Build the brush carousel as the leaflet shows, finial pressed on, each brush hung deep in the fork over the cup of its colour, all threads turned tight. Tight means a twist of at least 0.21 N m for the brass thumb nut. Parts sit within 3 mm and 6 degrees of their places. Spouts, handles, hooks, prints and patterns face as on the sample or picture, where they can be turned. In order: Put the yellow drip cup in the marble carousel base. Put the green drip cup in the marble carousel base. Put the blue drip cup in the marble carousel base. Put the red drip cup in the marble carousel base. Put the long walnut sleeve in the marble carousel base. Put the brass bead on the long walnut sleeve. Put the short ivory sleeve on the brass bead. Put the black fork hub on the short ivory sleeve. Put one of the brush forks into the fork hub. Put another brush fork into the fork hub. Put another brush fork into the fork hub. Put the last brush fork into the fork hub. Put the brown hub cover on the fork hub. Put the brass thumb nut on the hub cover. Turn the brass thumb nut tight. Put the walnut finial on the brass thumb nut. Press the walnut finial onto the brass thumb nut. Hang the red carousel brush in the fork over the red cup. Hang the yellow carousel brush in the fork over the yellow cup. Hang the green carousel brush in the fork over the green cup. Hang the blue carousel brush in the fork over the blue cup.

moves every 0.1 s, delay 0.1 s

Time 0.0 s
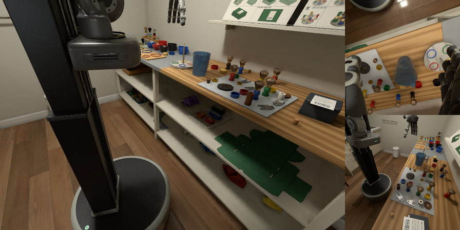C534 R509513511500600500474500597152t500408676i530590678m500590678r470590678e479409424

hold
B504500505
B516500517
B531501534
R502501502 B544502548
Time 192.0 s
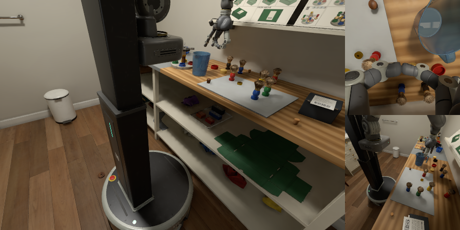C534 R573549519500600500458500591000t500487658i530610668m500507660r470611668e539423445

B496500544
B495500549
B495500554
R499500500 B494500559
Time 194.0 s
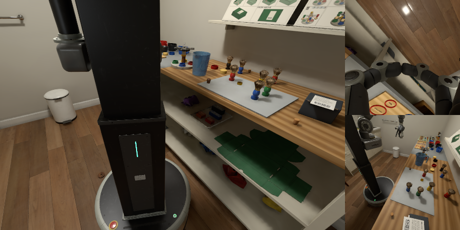C534 R412549537500600500400500503000t500487657i530610668m500507660r470611668e463423474

B493499578
B493499575
B493499571
B494499569
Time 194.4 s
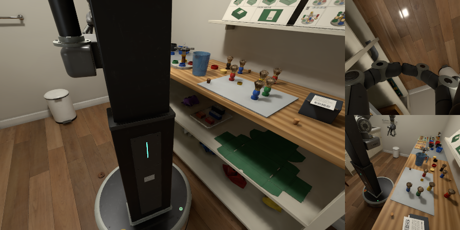C534 R382549517500600500402500479000t500487657i530610668m500507660r470611668e447423468

B494499566
B495499562
R501500500 B495499557
B495499553
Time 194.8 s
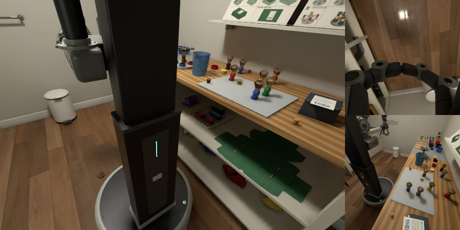C534 R361549497500600500408500461000t500487657i530610668m500507660r470611668e434423461

B495499548
B496499543
B497499538
B498499533
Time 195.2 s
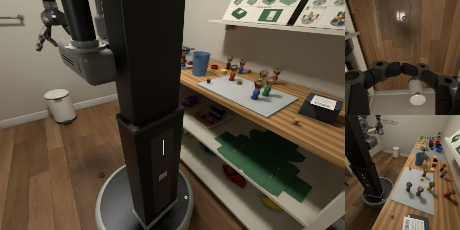C534 R349549480500600500414500449000t500487657i530610668m500507660r470611668e426423454

B498499528
R501500501 B498499522
B499499516
B499499510
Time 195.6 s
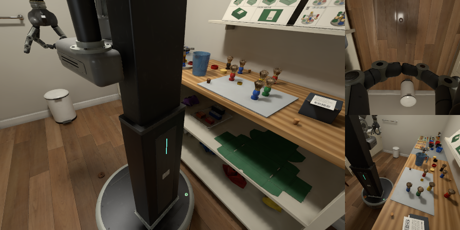C534 R344549471500600500418500443000t500487657i530610668m500507660r470611668e422423451

R500500501
hold
hold
hold
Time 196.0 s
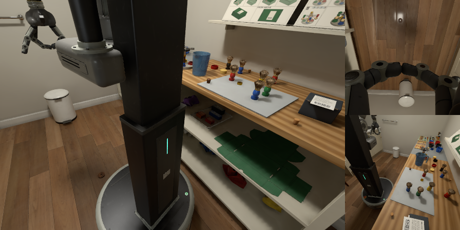C534 R344549470500600500418500442000t500487657i530610668m500507660r470611668e422423450

hold
hold
B500500500
R500503500
R500506500e500506500
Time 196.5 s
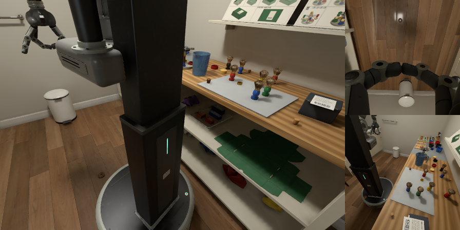C534 R343550470500600500418500442000t500487657i530610668m500507660r470611668e422423450

R500509500e501510499
R500512500e501513499
R500515500e500515500
R500518500e500518500
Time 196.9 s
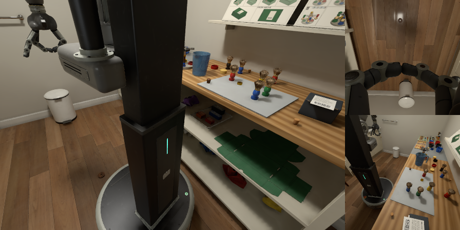C534 R343555470500600500418500442000t500487657i530610668m500507660r470611668e422429450

R500521500e500520500
R500523500e499522501
R500525500e499522501
R500523500e499522501
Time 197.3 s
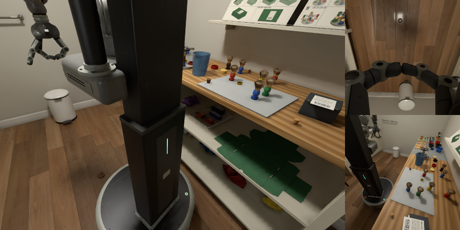C534 R343565470500600500418500442000t500487657i530610668m500507660r470611668e421439451

R501521500e500521500
R501520500e500520500
R500520500e500520500
R500520500e500520500
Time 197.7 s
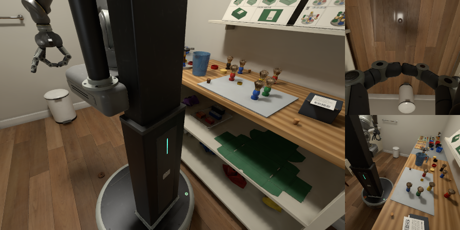C534 R344575470500600500418500442000t500487657i530610668m500507660r470611668e421448451

R500519500e500520500
R500519500e500520500
R500519500e500520500
R500521500e500520500
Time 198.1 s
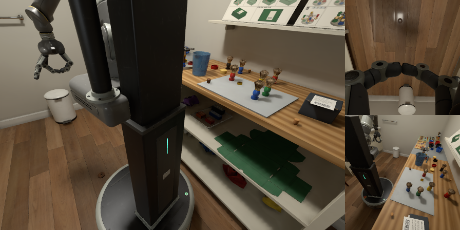C534 R344584470500600500418500442000t500487657i530610668m500507660r470611668e421457451

R500520500e500520500
R500519500e500520500
R500518500e501519499
R500520500e500520500
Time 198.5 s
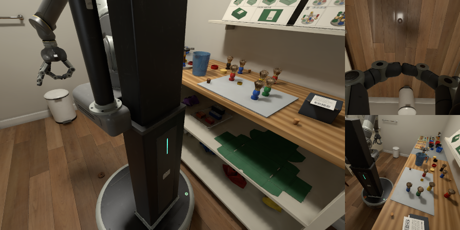C534 R343592470500600500418500442000t500487657i530610668m500507660r470611668e421466451

R500521500e500520500
R500520500e500520500
R500519500e500520500
R500519500e500520500
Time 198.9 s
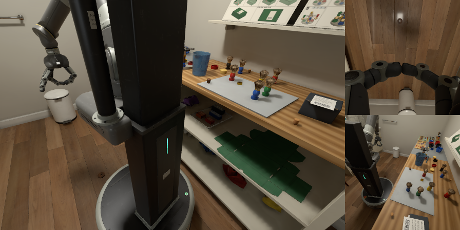C534 R343601470500600500418500442000t500487657i530610668m500507660r470611668e421475451

R500519500e500520500
R500519500e501519499
R501521500e500520500
R500521500e500520500
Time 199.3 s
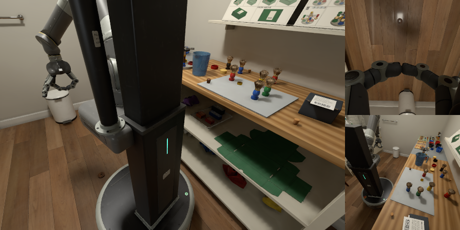C534 R344610470500600500418500442000t500487657i530610668m500507660r470611668e421483451

R500519500e500520500
R500519500e500520500
R500519500e500520500
R500520500e500520500
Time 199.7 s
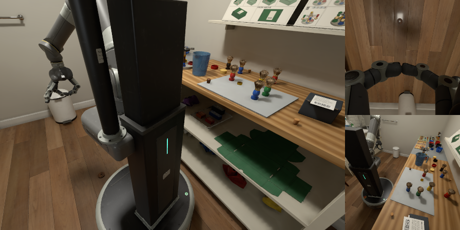C534 R343619470500600500418500442000t500487657i530610668m500507660r470611668e421492451

R500520500e500520500
R500521500e500520500
R500520500e500520500
R500520499e500520500
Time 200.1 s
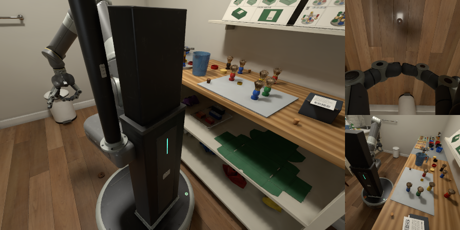C534 R343628470500600500418500442000t500487657i530610668m500507660r470611668e421501451

R500519500e501519500
R500519500e500519500
R500518500e500519500
R500519500e500519500
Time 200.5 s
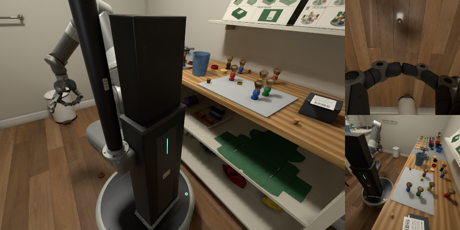C534 R343637470500600500418500442000t500487657i530610668m500507660r470611668e421510451

R500519500e500519500
R500519500e500519500
R501517500e501518499
R501515500e502518498
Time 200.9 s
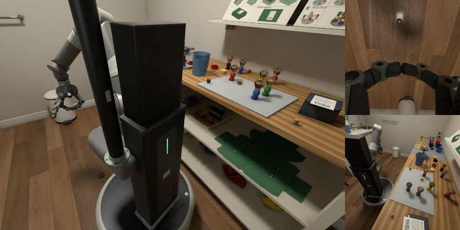C534 R344645470500600500418500442000t500487657i530610668m500507660r470611668e421518451

R500512500e502516498
R499509500e501511499
R500506500e500506500
hold
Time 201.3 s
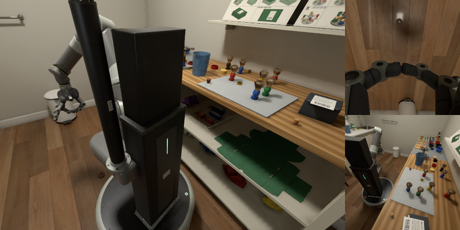C534 R344649470500600500418500442000t500487657i530610668m500507660r470611668e422523450

hold
hold
hold
R500503500
R500506500e500507500
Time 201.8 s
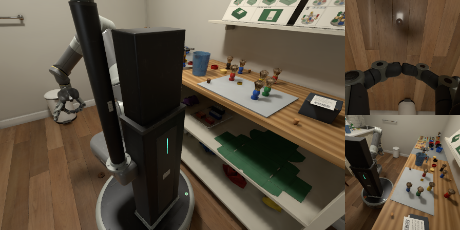C534 R344650470500600500418500442000t500487657i530610668m500507660r470611668e422523450

R500510500e500511500
R500512500e500513500
R500515500e500515500
R500519500e500519500
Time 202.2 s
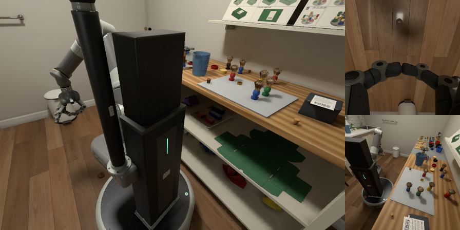C534 R344655470500600500418500442000t500487657i530610668m500507660r470611668e422529450

R500521500e500521500
R500523500e499522501
R500525500e498522501
R500524500e499522501
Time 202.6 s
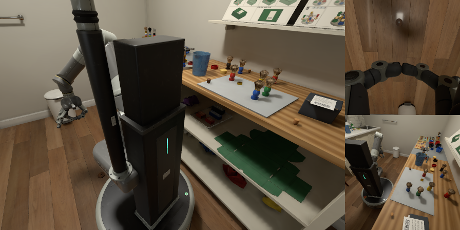C534 R344665470500600500418500442000t500487657i530610668m500507660r470611668e421539451

R500522500e500521500
R500520500e500520500
R500519500e500520500
R500520500e500520500
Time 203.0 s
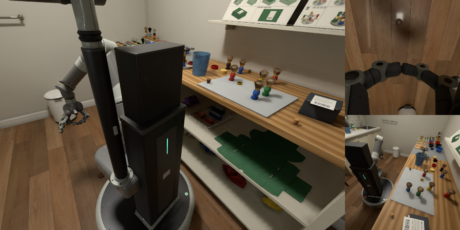C534 R344675470500600500418500442000t500487657i530610668m500507660r470611668e421548451

R500519500e500520500
R500520500e500520500
R500521500e500521500
R500521500e500521500
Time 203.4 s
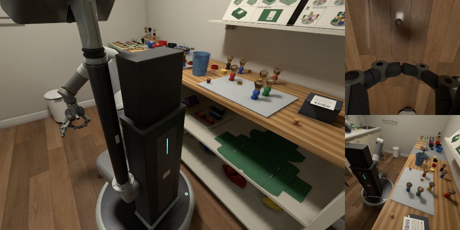C534 R343684470500600500418500442000t500487657i530610668m500507660r470611668e421557451

R500521500e500520500
R500520500e500520500
R500519500e501520500
R500519500e501520499
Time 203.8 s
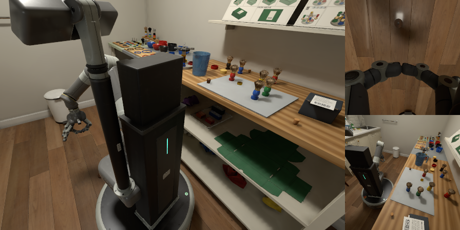C534 R343693470500600500418500442000t500487657i530610668m500507660r470611668e421566451

R500521500e500521500
R500521500e500521500
R500522500e500521500
R500521500e500521500
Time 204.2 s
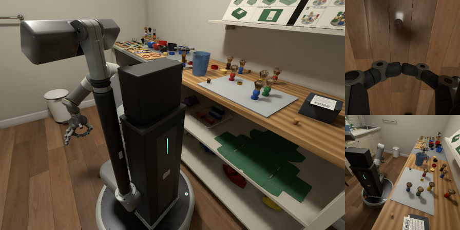C534 R343702470500600500418500442000t500487657i530610668m500507660r470611668e421575451

R500521500e500521500
R500520500e500520500
R500520500e500519500
R500519500e500519500
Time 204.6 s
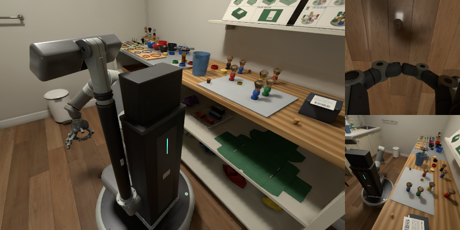C534 R343711470500600500418500442000t500487657i530610668m500507660r470611668e421584451

R500518500e501519500
R500519500e501520500
R500521500e500520500
R500520500e500520500
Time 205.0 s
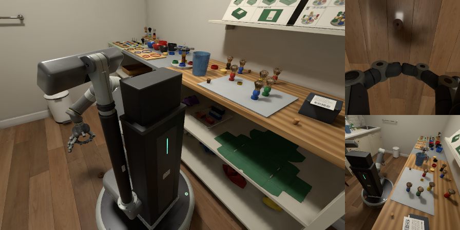C534 R343720470500600500418500442000t500487657i530610668m500507660r470611668e421593451

R500519500e500519499
R500519500e500519499
R500519500e501520500
R501520500e501521500
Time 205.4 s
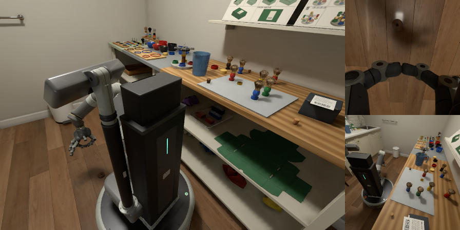C534 R343729470500600500418500442000t500487657i530610668m500507660r470611668e421602451

R500522500e500521500
R500521500e500520500
R500520500e500520500
R500520500e500520500
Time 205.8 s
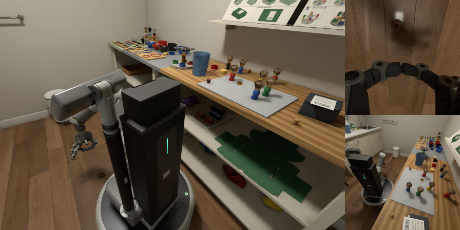C534 R344738470500600500418500442000t500487657i530610668m500507660r470611668e421611451

R500520500e500520500
R500519500e501520500
R500516500e502519499
R500513500e502516498
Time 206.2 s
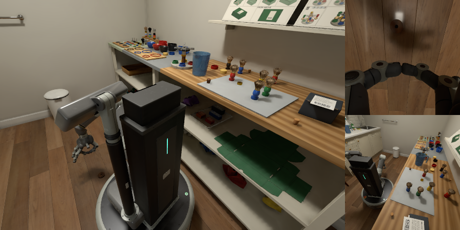C534 R344746470500600500418500442000t500487657i530610668m500507660r470611668e422620451

R500509500e501511498
R500506500e500507500
R500503500
hold
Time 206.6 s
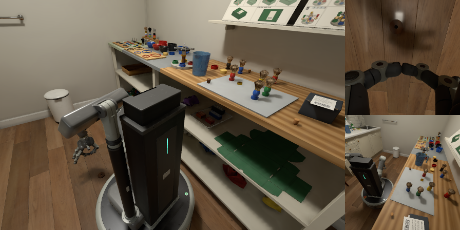C534 R344749470500600500418500442000t500487657i530610668m500507660r470611668e422623450

R500501500
hold
hold
R501504500
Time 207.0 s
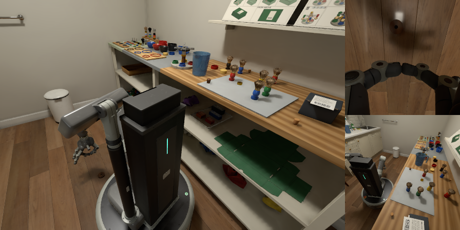C534 R344749470500600500418500442000t500487657i530610668m500507660r470611668e422623450

R502509499t500497500i500503498m500503500r500502498
R504516498t500486503i500508494m500516503r500508494
R505522497t500478504i500512491m500528504r500513490
R506528497t500477503i500511492m500527503
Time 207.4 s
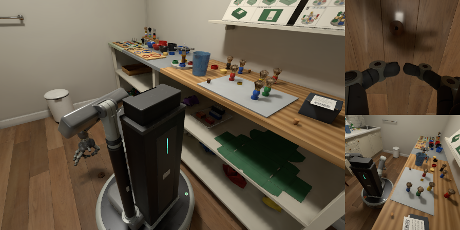C534 R345756470500600500418500442020t500476660i530617663m500521663r470618663e421625452

R507531497t500484502i500508494m500517501r500507494
R508531497
R508531497m500502500
R507531497
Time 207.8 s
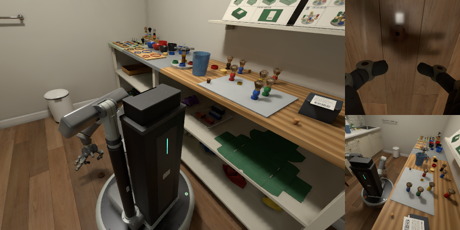C534 R348769469500600500418500442052t500461661i530625657m500537664r470624657e417630455

R507531496
R508531496
R508531497
R507531496
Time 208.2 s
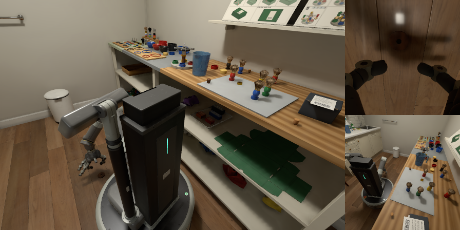C534 R352783467500600500418500442053t500461662i530625657m500537664r470625657e412636458

R507531497
R507528497
R506525497
R505517499
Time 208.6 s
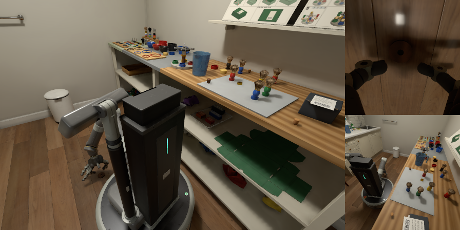C534 R355796466500600500418500442053t500461662i530625657m500537664r470625657e406643460

R503510499
R501505499
hold
hold
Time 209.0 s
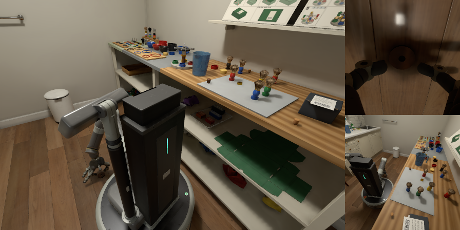C534 R355799465500600500418500442053t500461662i530625657m500537664r470625657e405644460

hold
R500507501
R499515501
R499518500
R500515500t500505497m500495497
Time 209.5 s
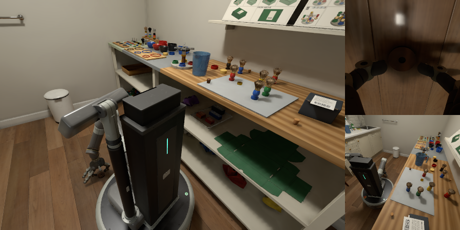C534 R355803466500600500418500442053t500461662i530625657m500537664r470625657e402648461

R500510500t500506496
R500506500m500495497
Rt500498501m500501500
R500502500t500500501i500499501m500497500r500498502
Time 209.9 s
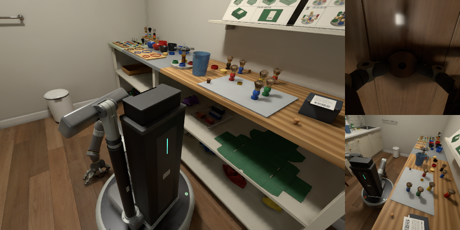C534 R355807466500600500418500442047t500464659i530625657m500534661r470625657e401650461

Rt500501501i500496503m500496499r500495505
Rt500503500i500494505r500493506
Ri500495504r500493506
Ri500493506
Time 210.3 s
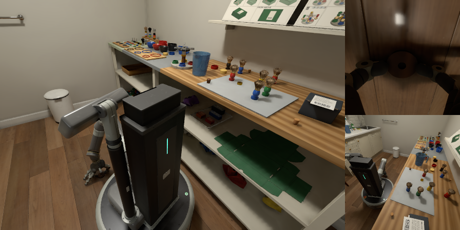C534 R355807465500600500418500442047t500463659i530620661m500534661r470619662e401650461

Ri500493505r500496503
R501499500
R501496500t500503499i500499500
R500493501t500504497i500497502m500495498r500498501
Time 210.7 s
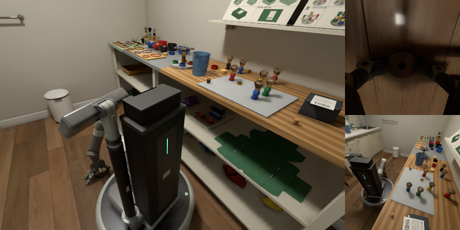C534 R355807465500600500418500442047t500463660i530613666m500534661r470614665e401650461

R500491501t500505497i500496503m500494498r500497502
R500491500i500493504m500493497r500495503
R500490499i500494504m500491497r500493504e506494500
R500490499t500506498i500494504r500493504e506494500
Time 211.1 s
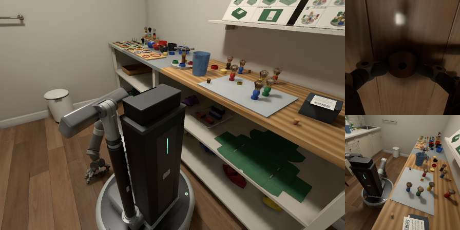C534 R355803466500600500418500442047t500463659i530608670m500534661r470610668e403647461

R500491500t500506497i500493504m500490496r500492505e504495499
R500495500t500507497m500489496r500492504e503497500
Ri500496502r500492504e501500500
Ri500495502r500494503
